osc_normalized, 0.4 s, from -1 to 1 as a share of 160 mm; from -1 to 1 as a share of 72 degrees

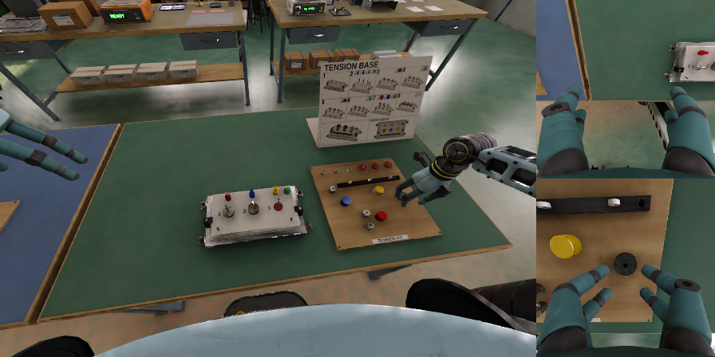R 371 -502 30, 0 0 -100, 0 -100 0, 41, tips 19 -29 131, 19 28 131, -19 28 131, -19 -28 131. L 378 361 311, 0 0 -100, 0 -100 0, 112, tips 19 66 131, 19 -66 131, -19 -66 131, -19 66 131. Base. Camera 124 -10 570, 57 -8 -81, -13 -99 0

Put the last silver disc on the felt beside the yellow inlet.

[0.001, 0.000, -0.083, 0.000, 0.000, 0.000, 0.26, 0.000, 0.000, 0.000, 0.000, 0.000, 0.000, 0.000, 0.000, 0.000, 0.000, 0.000, 0.000, 0.000, 0.000, 0.000, 0.000, 0.000, 0.000, -1.00, 0.000, 0.000, 0.000, 0.000, 0.000, 0.000, 0.000, 0.000, 0.000, 0.000, 0.000, 0.000, 0.000, 0.000, 0.000]
